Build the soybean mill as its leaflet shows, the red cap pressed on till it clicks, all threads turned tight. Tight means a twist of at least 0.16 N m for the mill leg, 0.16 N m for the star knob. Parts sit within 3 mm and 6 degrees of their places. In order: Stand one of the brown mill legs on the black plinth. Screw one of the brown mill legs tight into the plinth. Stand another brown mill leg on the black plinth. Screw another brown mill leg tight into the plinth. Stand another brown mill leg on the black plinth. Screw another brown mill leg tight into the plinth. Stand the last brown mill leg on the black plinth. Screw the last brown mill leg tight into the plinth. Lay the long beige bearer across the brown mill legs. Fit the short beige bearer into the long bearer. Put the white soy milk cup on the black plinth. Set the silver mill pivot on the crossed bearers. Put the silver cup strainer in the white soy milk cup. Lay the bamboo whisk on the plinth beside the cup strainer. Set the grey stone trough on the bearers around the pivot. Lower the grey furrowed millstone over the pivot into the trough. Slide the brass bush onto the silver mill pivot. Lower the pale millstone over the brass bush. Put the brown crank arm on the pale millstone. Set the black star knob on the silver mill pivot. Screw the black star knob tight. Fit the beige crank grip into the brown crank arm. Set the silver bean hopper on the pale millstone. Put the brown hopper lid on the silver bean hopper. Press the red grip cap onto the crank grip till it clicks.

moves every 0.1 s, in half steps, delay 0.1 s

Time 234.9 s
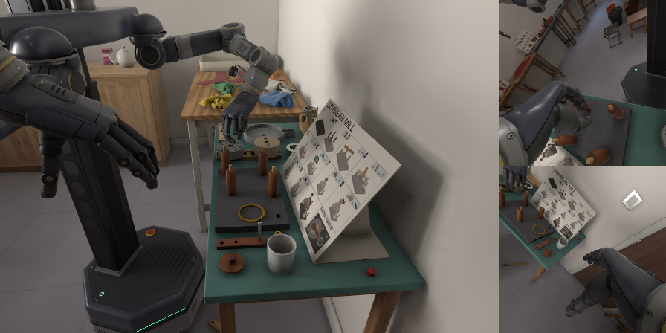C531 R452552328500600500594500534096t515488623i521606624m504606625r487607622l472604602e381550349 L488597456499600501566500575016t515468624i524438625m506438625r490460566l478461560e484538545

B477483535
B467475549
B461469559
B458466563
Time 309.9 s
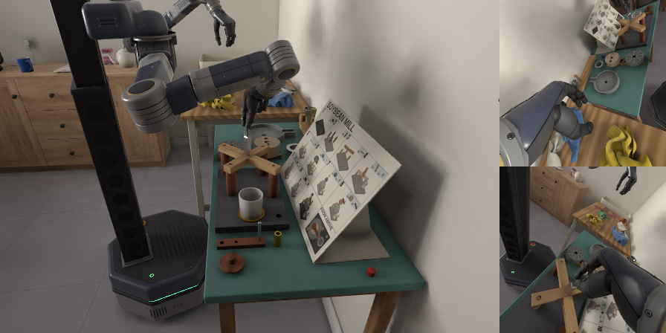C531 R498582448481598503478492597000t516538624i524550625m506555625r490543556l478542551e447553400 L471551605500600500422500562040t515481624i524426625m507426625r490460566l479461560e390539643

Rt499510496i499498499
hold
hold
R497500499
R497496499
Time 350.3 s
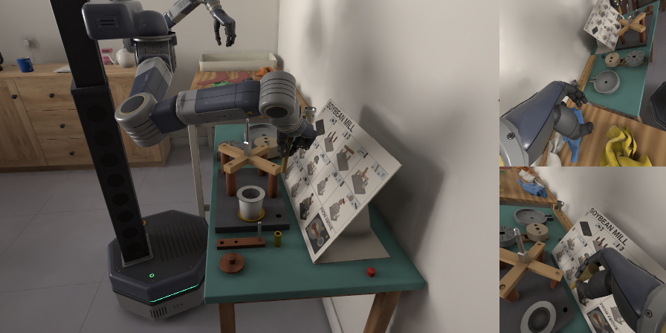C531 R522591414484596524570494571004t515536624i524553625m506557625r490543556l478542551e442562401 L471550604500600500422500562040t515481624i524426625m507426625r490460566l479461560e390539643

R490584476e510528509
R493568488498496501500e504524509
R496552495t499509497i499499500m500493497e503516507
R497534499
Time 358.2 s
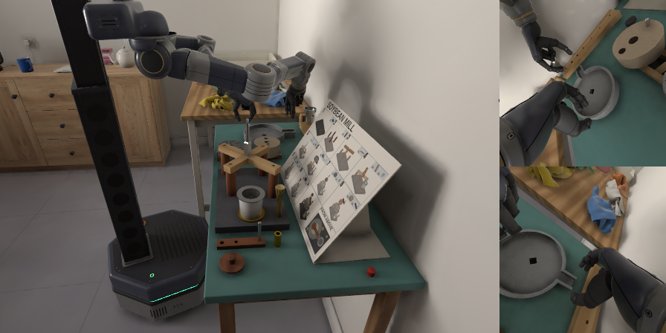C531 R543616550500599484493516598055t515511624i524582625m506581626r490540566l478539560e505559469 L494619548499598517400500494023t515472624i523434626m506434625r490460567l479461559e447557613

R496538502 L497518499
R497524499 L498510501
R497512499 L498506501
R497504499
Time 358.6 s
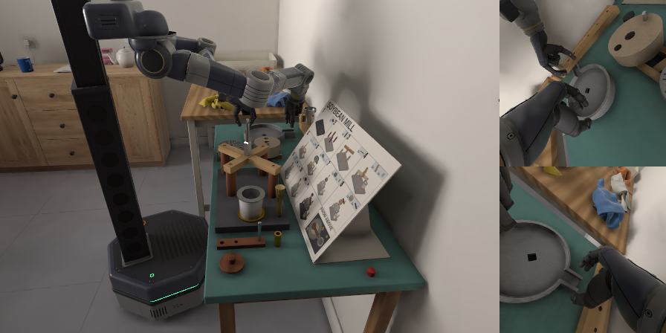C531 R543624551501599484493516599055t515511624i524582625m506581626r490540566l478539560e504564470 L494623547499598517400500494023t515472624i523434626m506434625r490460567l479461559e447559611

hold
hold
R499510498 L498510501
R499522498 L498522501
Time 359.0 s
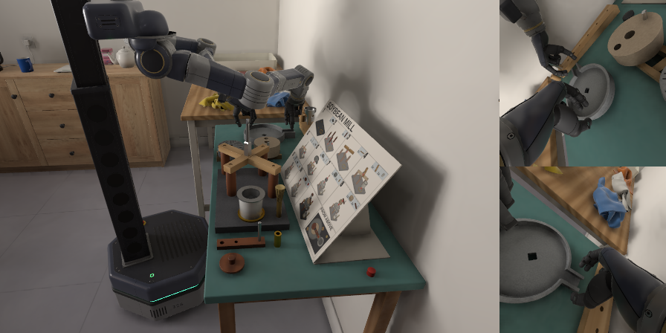C531 R543626550501599484493516599055t515511624i524582625m506581626r490540566l478539560e503565470 L494624547499598517400500494023t515472624i523434626m506434625r490460567l479461559e447560611

R498532501e496512511 L500532500
R498536501e496510511 L499536498
R497530499 L497530499
R497520499 L497522499
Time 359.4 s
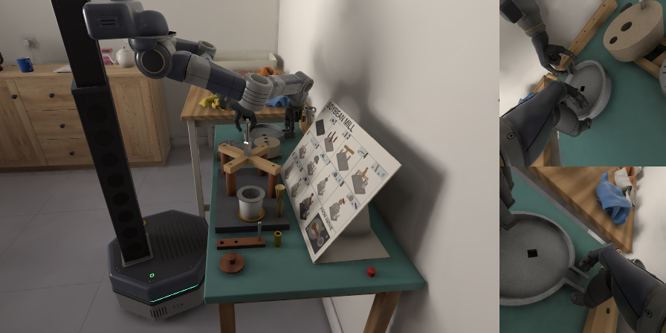C531 R544633550501599484494516599055t515511624i524582625m506581626r490540566l478539560e503567471 L494631547499598517400500494023t515472624i523434626m506434625r490460567l479461559e447563611

R497510499 L498512501
R498504501
L496504500
Li501499500
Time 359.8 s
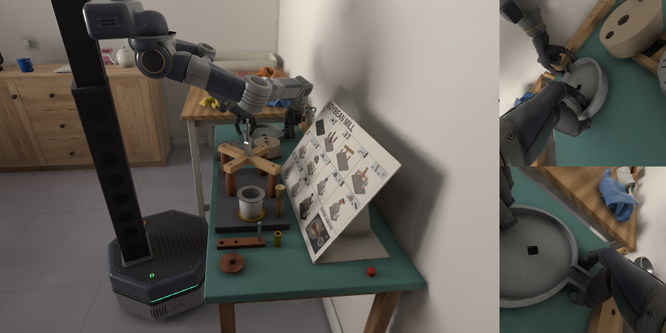C531 R544636550501599484494516599055t515511624i524582625m506581626r490540566l478539560e502568472 L494634547499598517400500494023t515472624i523435626m506434625r490460567l479461559e446565610

hold
hold
Rt500506500i500495500m500495500 L497502499t500495500i500505500m500505500
hold
Ri500495500m500494500 Li500505500m500506500
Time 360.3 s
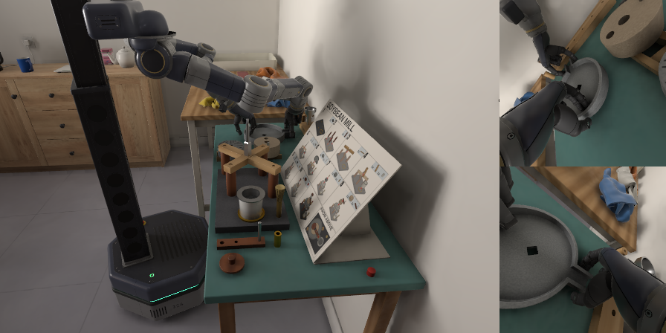C531 R544636550501599484494516599051t515514624i524580625m506579626r490540566l478539560e502569472 L494634547499598517400500494020t515471624i524436626m506436626r490460567l479461559e446565610

R497498499t500504500i500495500m500494500 Lt500496500i500506500m500506500
Rt500504500i500495500m500494500 Lt500496500i500506500m500506500
Ri500495500m500494500 Lt500496500i500507499m500506499
Rt500504500i500495500m500499499 Lt500496500i500508499m500506500
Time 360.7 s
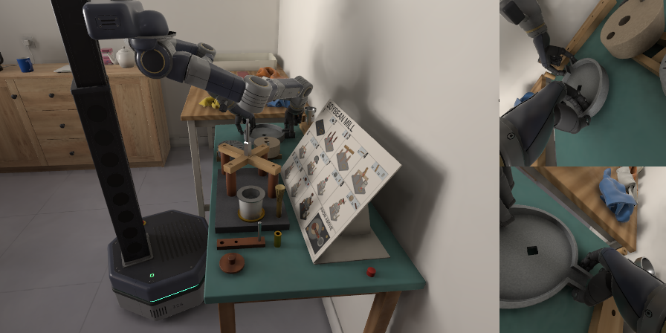C531 R544636550501599484493516599039t515519624i524574625m506573626r490540566l478539560e502569472 L494633547499599517400501494009t515465624i524440626m506444626r490460567l479461559e446565610

Rt501506499i499497499m500496498 Lt500501500i500508499m500501499
Rt502522495i499490498m499488496r500500498l501501498 Lt500499500i500501500m500502499
Rt504536487i498482495m499481493r500500497 Lt502484494i498507497m499508495r500500498l500500499
Rt504540484i498479494m499479492l501501497 L493504499t504469486i496513493m499515492r500500497l500500497
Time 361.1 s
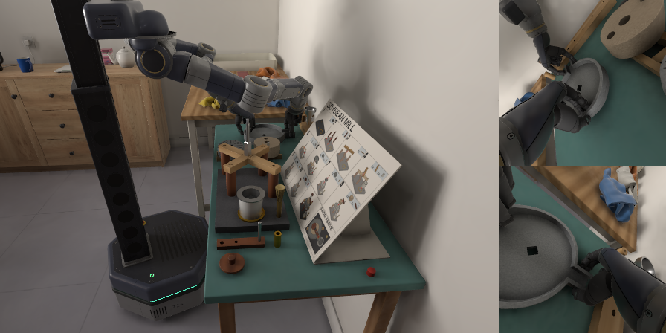C531 R544636550501599484493516599036t515521624i524572625m506572625r490540565l479539559e502569472 L495634547499598517400500494006t515465625i524445626m506444626r490460567l479461559e446565610

Rt504540484i497479494m499478492r500500497 Lt506460478i495520490m498520488
Rr500500497l501500498 Lt506462479r500500497
Rl500500498 Lm497520488r500500497l501499498
Ri498479494r500500497l500500498 Lt505463479l501499498
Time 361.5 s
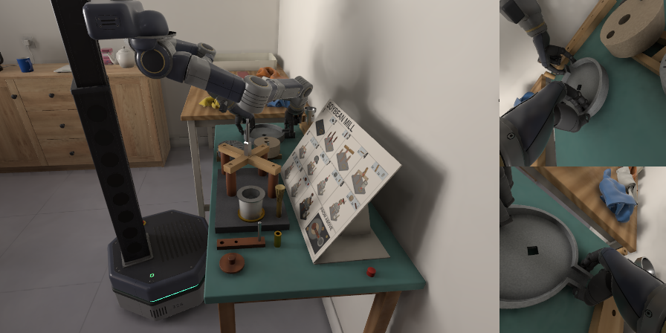C531 R543636550501599485493515599034t515522624i523571625m505571625r490540561l479540556e502569472 L494634547499598517400500493002t516462624i525446625m507445625r490460563l479461556e446565610

Lr500500497l501499498
Rr500501497l500501498 Lr500500497l500500498
hold
Lr500499497l500500498
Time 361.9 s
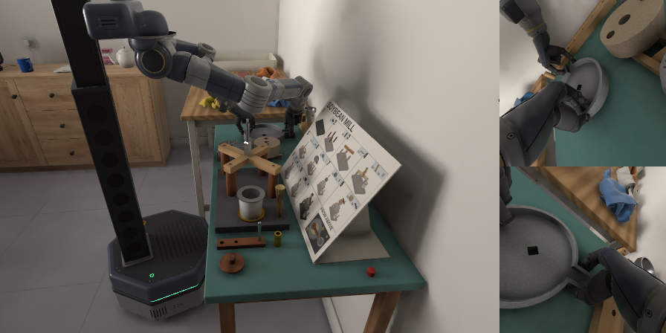C531 R543636550501599485493515599034t514522624i523571625m505571625r490541559l478541554e502569472 L494634547499598517400500493002t516462624i526446625m506445625r490460560l479460554e446565610

Rr500501498l500501498
R499494498 L495498498
R500488500 L495492498r499499499l500499499
R498478501r500501499 L495482498e503486503
R498462501 L495466498e506476504
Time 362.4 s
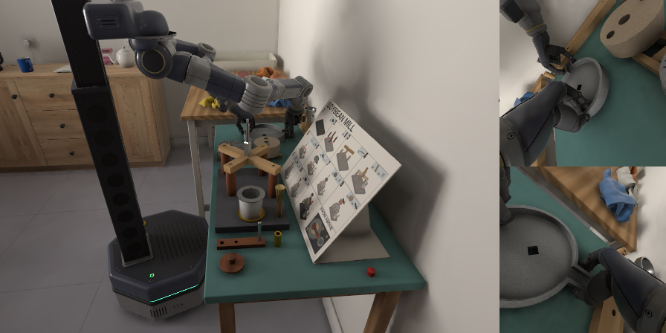C531 R543636550500599484493516599034t515522624i523571625m505571625r490542556l478542551e502569472 L494634547499598517400500494002t516462624i526446625m506445625r490459557l479460552e446565610

R498446501 L495448498r500499499l500499499
R498428501 L495430498
R498410501e513456494 L495412498500500500500
R498400501e513450494 L496402500
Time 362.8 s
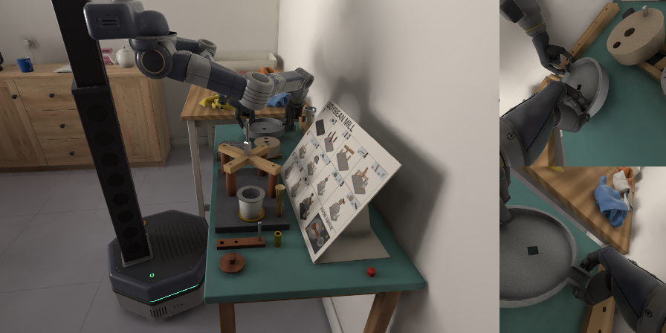C531 R543626550501599484493516599034t515522624i523572625m505571626r490542556l478542551e503564470 L494624547499599517400500494002t516462624i526446625m506445625r490458556l478458551e447560612

R500396500e513448499 L496400500
R499396503e510450502 L495400498e506448504
R499396503e507450506 L495402498i493520490r500499500e505448502
R498396501e506450508 L496402500e504450500
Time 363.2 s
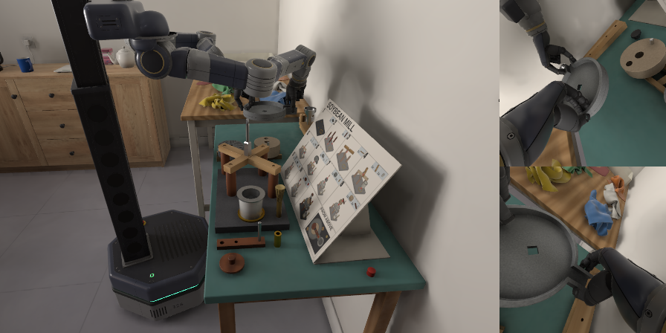C531 R543605550501599484493516599034t515522624i523572625m505571626r490542556l478542551e506554468 L494603547499599517400500493002t516462624i526446625m506445625r490458556l478458551e448549613

R498398501e505448511 L496402500e503452497
R498398501t503539484m500478491r499501500e504448514 L495400498e503454497
R498396501e502448519 L497400497e502452495
R499402503e500450520 L495408498e500454491
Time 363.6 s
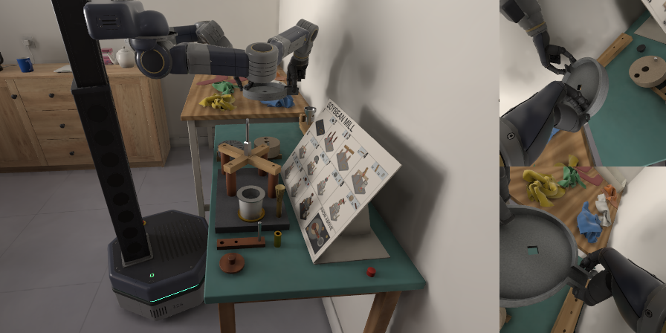C531 R544584550501599484493516599034t515522624i523572625m505571626r490543556l478542551e507543469 L494582547499599517400500494002t515462624i525445625m506445625r490457556l478458551e449539613

R499414503e498454521 L496418500e499462494
R498428501 L496432500e499468494
R498442501 L496446500e498468495
R498462501 L496464500e493466499
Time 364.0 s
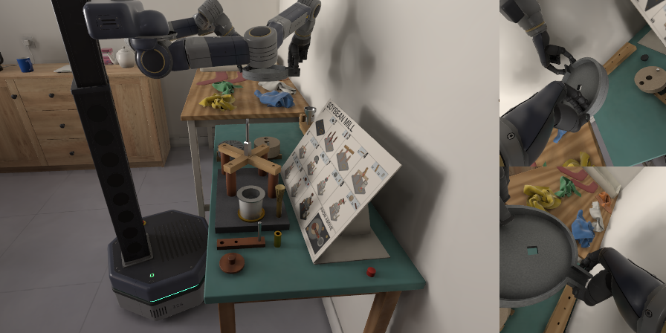C531 R544567550501599484493516599034t515522624i524572625m506571626r489543556l478542551e507534471 L494565547499599517400500494002t515462624i525445625m506445625r490457556l478458551e449530611

L497486499e492472501
R498496501 Le495484502
R498500501 L496500500
L496500500
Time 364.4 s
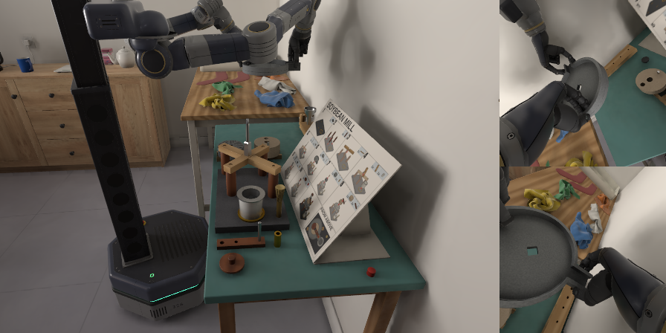C531 R544563550501599484493516599034t515522624i524571625m506571626r489543556l478542551e506532472 L494561547499598517400500494002t515462624i525445625m506445625r490457556l478458551e448524611

Li494521489
hold
R497494499
Rt502539484
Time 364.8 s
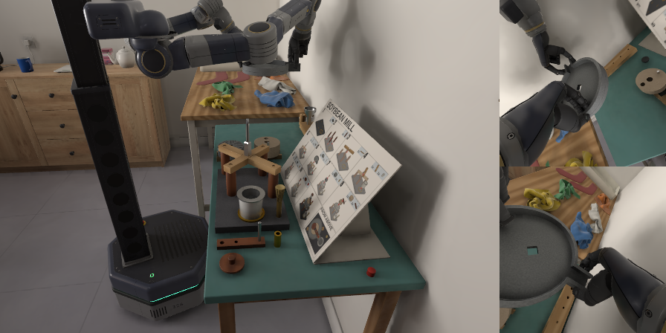C531 R544564550501599484493516599034t515522624i524572625m506571626r489543556l478542551e506532472 L494562547499598517400500494002t515462623i523445625m506445625r490457556l478458551e448524611

B499498499
B497491495
B494481489
B490472483
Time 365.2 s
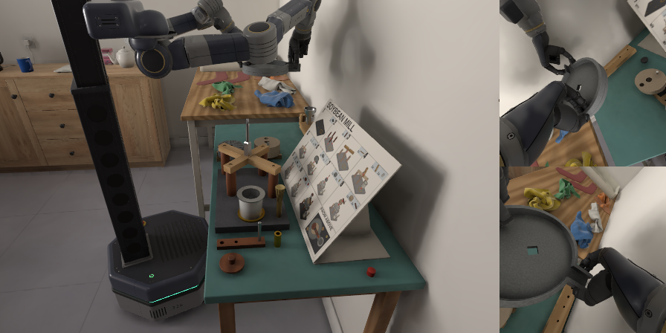C531 R544564549501599484494516599034t515522624i523572625m506572626r489543556l478542551e506532470 L494562546499599517400500495002t514462623i522445625m505445625r490457556l478458551e448524609

B486463478
B483456474
B481449471
B479444468
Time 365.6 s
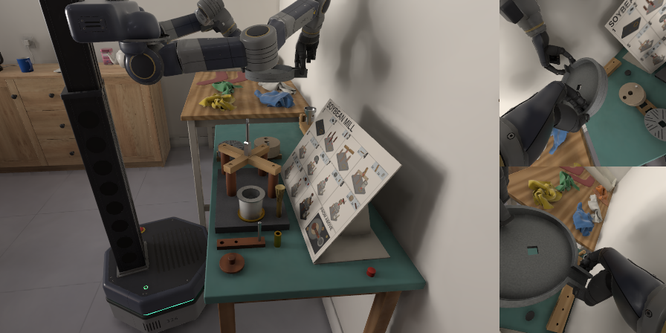C531 R547564522499599484500516599034t515522624i523572625m506572626r489543556l478542551e504532446 L497562522500599517400500501002t514462623i522445625m505445625r490457556l478458551e456524589

B477441465
Lt505464480i497521490 B476440463
B476439463
B477439464
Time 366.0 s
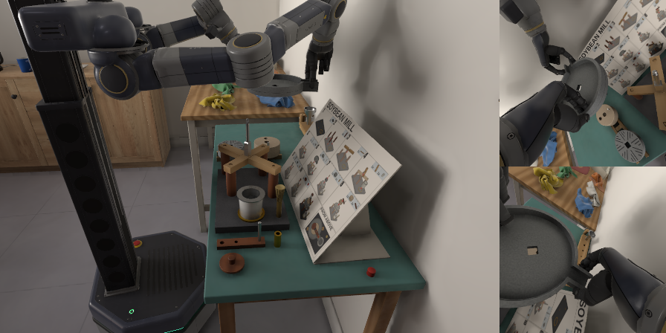C531 R548564477498599484511516598034t515522624i523572625m506572626r489543556l478542551e498532407 L499562483502599517401500512002t514462623i522445625m505445625r490457556l478458551e464524554

B478441466
B479446468
B481451471
B484458475
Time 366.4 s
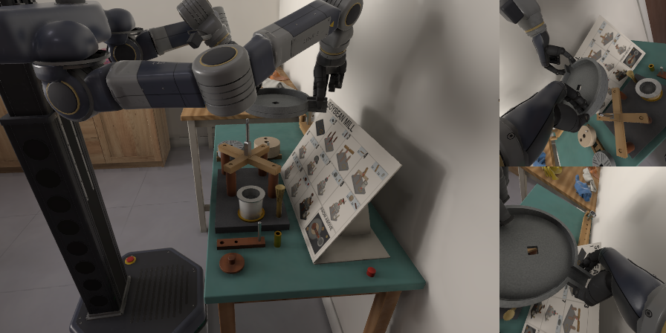C531 R545564433496599485521515596034t515522624i523572625m506572626r489543556l478542551e487532369 L496562443504598517402500522002t514462623i522445625m505445625r490457556l478458551e469524519

B487466480
B491474485
B494483490
Rt501539484
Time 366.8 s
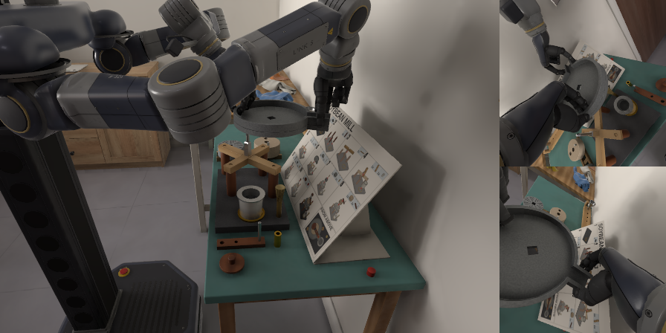C531 R540564406495599485527515595034t515522624i523572625m506571626r489543556l478542551e479532346 L492562420505598517404500528002t514462623i522445625m505445625r490457556l478458551e471524497

hold
hold
hold
hold
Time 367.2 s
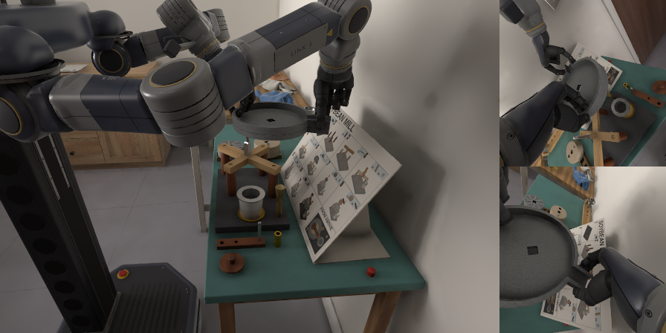C531 R539564405495599485528516595034t515522624i523572625m506572626r489543556l478542551e478532344 L492562419505599516404500529002t514462623i522445625m505445625r490457556l478458551e471524495

hold
hold
hold
R499494503
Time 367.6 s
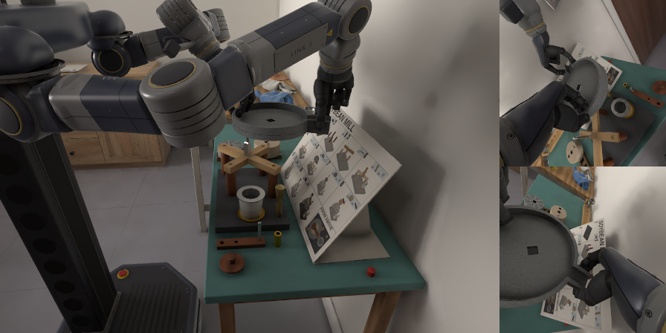C531 R539564404495599485528516595034t515522624i523572625m506572626r489543556l478542551e477532344 L492562418505598517404500529002t514462623i522445625m505445625r490457556l478458551e471524494

hold
R496498500 L496498502500500500500
R496496500
R497492499500504500500 L495498504500502500500
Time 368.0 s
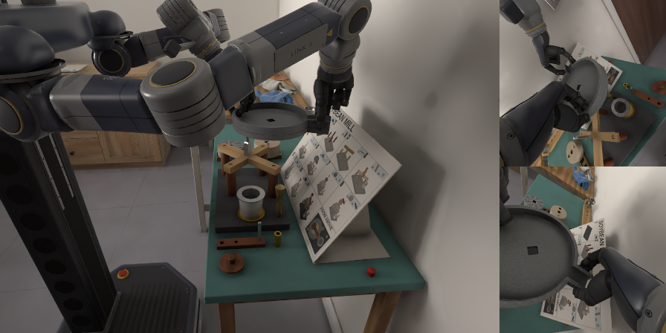C531 R539564404495599485528516595034t515522624i523572625m506572626r489543556l478542551e477532343 L492562418505599516404500529002t514462623i522445625m505445625r490457556l478458551e471524495

R494490501500508500500 L497496512500506500500
R490492502499510498500 L494496522500510500500
R485492505499516498500 L493494534500516500500
R480492504500524500500 L493494544500524500500
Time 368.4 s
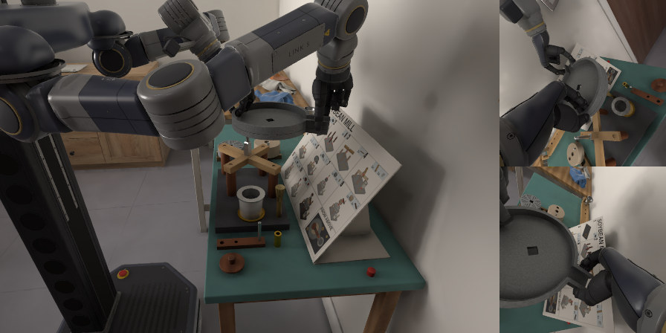C531 R538564404494599485533516593034t514522624i523572625m506572626r489543556l478542551e477532342 L492562420506599516406500534002t514462623i522445625m505445625r490457556l478458551e470526498

R471492504500534500500 L493496560500532500500
R462492508499542498500e481486467 L495496572500540500500e452538595
R455492511499544498500e480478469 L497496578500544500500t504464480
R451492513500546500500e484476479 L499496577500546500500
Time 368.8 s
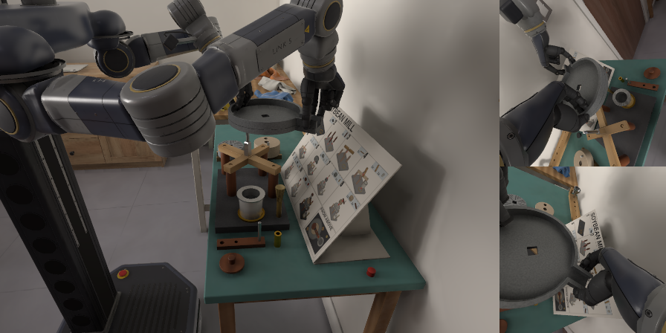C531 R533564405491599487554516582034t514522624i523572625m506572626r489543556l478542551e474531335 L491562432509599514417500555002t514462623i522445625m505445625r490457556l478458551e463532515

R450492515500546500500e484472483 L502494575500546500500
R448494516500546500500 L505494572500544500500
R445494520500546500500 L506496569500544500500
R442496521500544500500e499478507 L507498567502544499500
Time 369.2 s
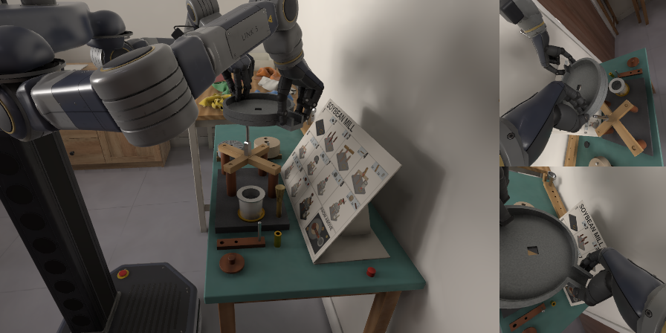C531 R523563408488599490577516562034t514522624i523572625m506572626r489543556l478542551e470525331 L492561446513599510437500578002t514462623i522445625m505445625r490457556l478458551e450545531

R439498525500544500500e507490516 L508500564502544499500
R439500529500546500500 L510502559502544499500
R445504529500540500500 L510506552502540499500
R450506526500534500500 L508510542500534500500
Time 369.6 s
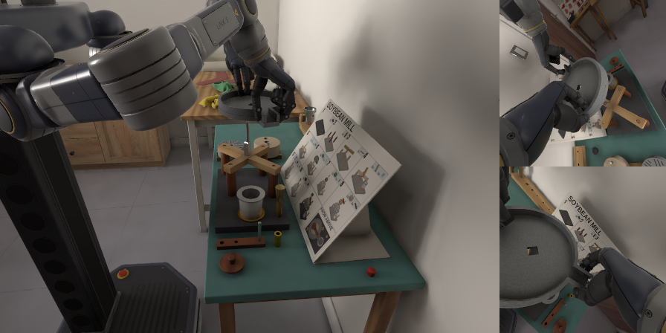C531 R511564414486599495593515533034t514522624i523572625m506572626r489543556l478542551e470521334 L494562460516599505466500594002t514462623i522445625m505445625r490457556l478458551e442554536

R461512520501526502500 L507512530502526499500
R471518515501518502500 L504516520502518499500
R483518505 L500518509502510499500
R492514501500502500500 L499514503502504499500
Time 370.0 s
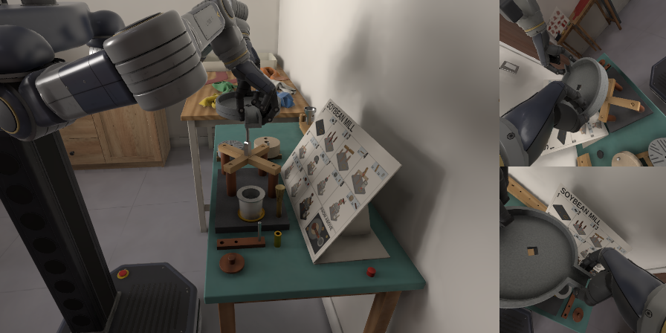C531 R501568420485599499598515508034t514522624i523572625m506572626r489543556l478542551e472518339 L496566469517599501491501600002t514462623i522445625m505445625r490457556l478458551e441559535

R497508497 L497506499
hold
hold
R497496497 L497496499
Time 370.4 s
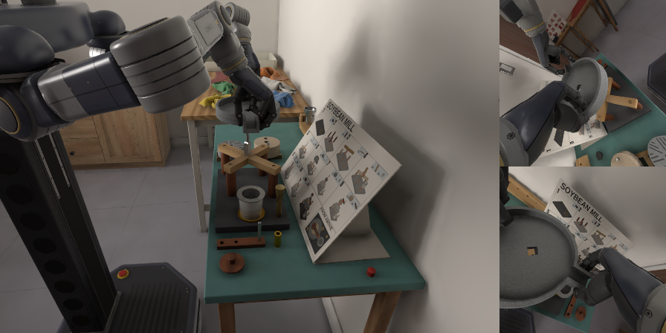C531 R500571420485599499599515507034t514522624i523572625m506572626r489543556l478542551e473519340 L496569470517598501493500600002t514462623i522445625m505445625r490457556l478458551e440561535

hold
hold
R496502495499498498500 L494502496501498497500e495498504
R495510493500498496500e498502495 L491510495502498495500
R496520495e499506494 L494518496
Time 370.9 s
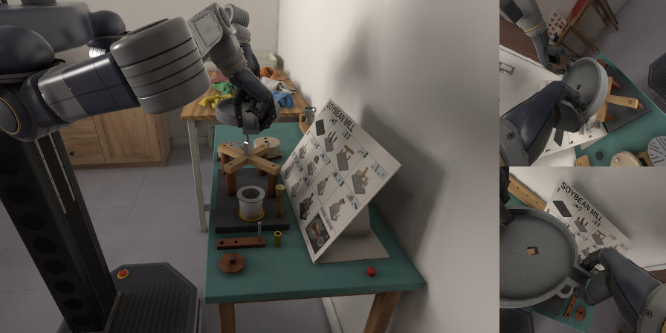C531 R500571420485599499599515507034t514522624i523572625m506572626r489543556l478542551e473520340 L496570469518598501492500600002t514462623i522445625m505445625r490457556l478458551e439561536

R497528497e503512497 L497526497
R497540497e505522498 L497540499
R497548499e507528497 L497548499t504465481m499521487
R497546499e507524501 L497546499
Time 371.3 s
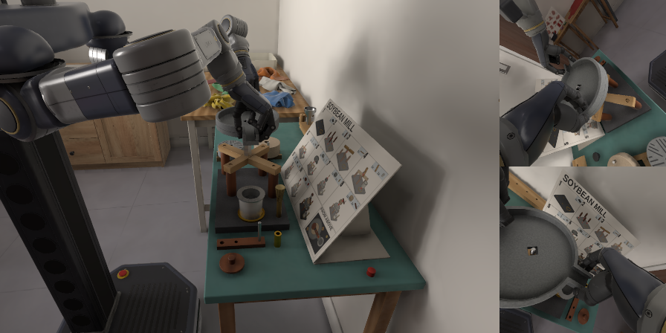C531 R500580420487599499599513507034t514522624i523572625m506572626r489543556l478542551e473522339 L496578469519598501492500600002t514462623i522445625m505445625r490457556l478458551e437566536

R497540499e505520498 L496538500
R497528497e504518498 L496528500
R497518497e502512499 L497518499
R497508497e501508497 L497508499
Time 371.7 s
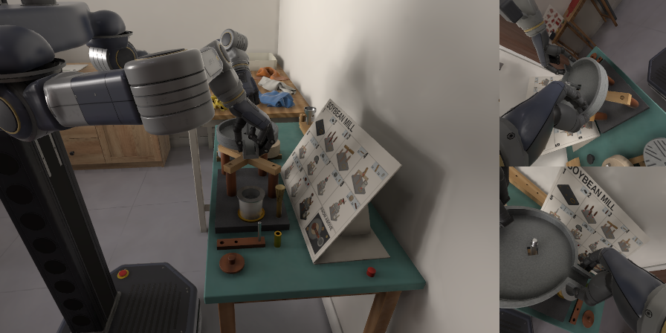C531 R500589420487599499599513507034t514522624i523572625m506572626r489543556l478542551e475527339 L496587469519598501492500600002t514462624i522445625m506445625r490457556l478458551e433572535

R497502499e501504497
L497496499
hold
hold
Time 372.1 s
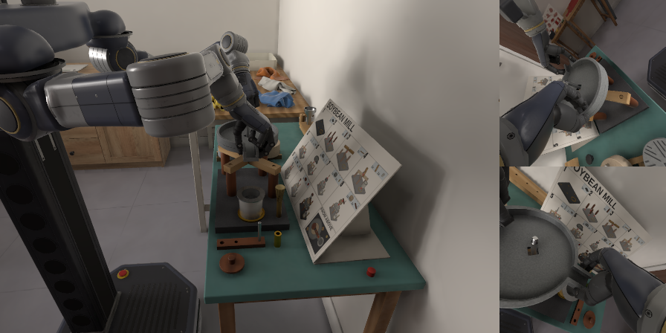C531 R500590420487599499599513508034t514522624i523572625m506572626r489543556l478542551e475528339 L496588469519598502492500600002t514462624i522445625m506445625r490457556l478458551e433573535

hold
R497498497 L497500499
R497504497499500498500 L497504499501500497500
R497506497 L496506500
R497504499 L496504500
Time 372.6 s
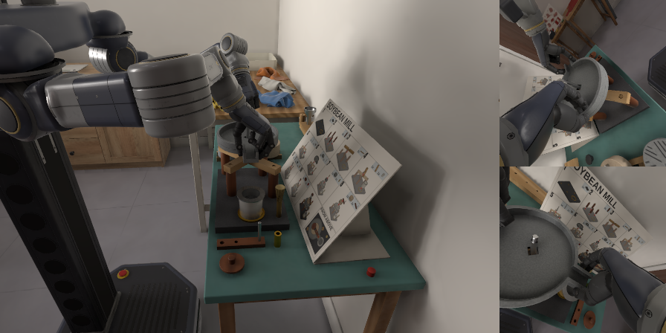C531 R500591420487599499599513507034t514522624i523572625m506572626r489543556l478542551e475528339 L496590469520598502492500600002t514462624i522445625m506445625r490457556l478458551e432573535

R497502499 L497504499
R499502498 L497502499
L497500499
R497498497
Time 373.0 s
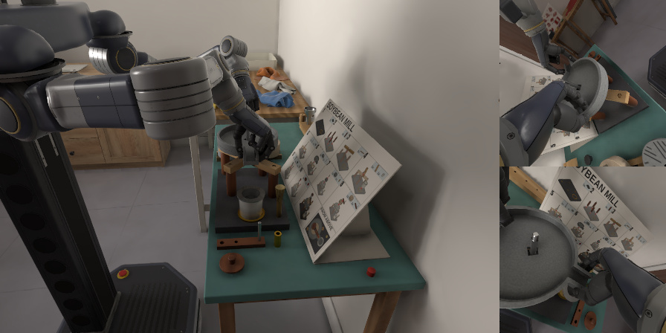C531 R500593420487599499599513507034t514522624i523572625m506572626r489543556l478542551e475529340 L496591469520598502492500600002t514462624i522445625m506445625r490457556l478458551e432575534

hold
hold
hold
R497504499 L496506500
R497516499 L496516500
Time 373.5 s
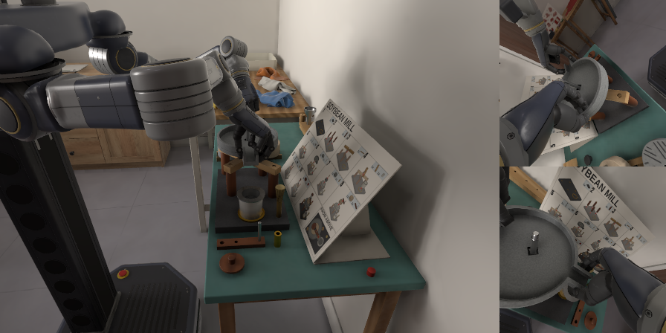C531 R500593420487599499599513507034t514522624i523572625m506572626r489543556l478542551e475529340 L496592469520598502492500600002t514462624i522445625m506445625r490457556l478458551e431575534

R497528499 L497526499
R497532499e503516497 L497532499
R497528497e502512499 L497528499
R497518499e502512499 L497516499
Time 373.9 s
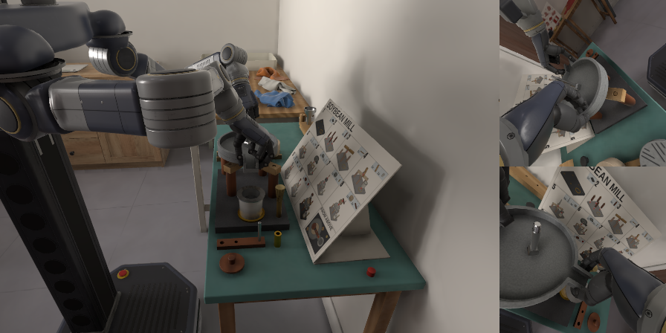C531 R500600420487599499599513507034t514522624i523572625m506572626r489543556l478542551e476533340 L496598469520598502492500600002t514462624i522445625m506445625r490457556l478458551e429579533

R497510499e501508497 L497508499
R497502499e500502496 L497502499
R497498497e500502500
Re499498498
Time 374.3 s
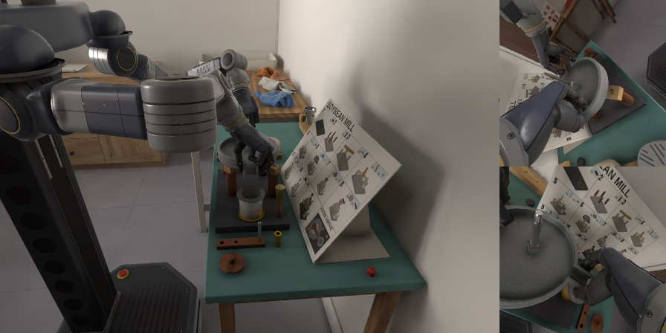C531 R500603420487599499599513507034t514522624i523572625m506572626r489543556l478542551e476534340 L496601469520598502492500600002t514462624i522446625m506445625r490457556l478458551e428580532

hold
hold
R499498498t501530490i499483496m500484495 L497500499t502472487i498515493m499516491
Rt500511498i500494499m500494499 Lt501490497i499505498m500506497
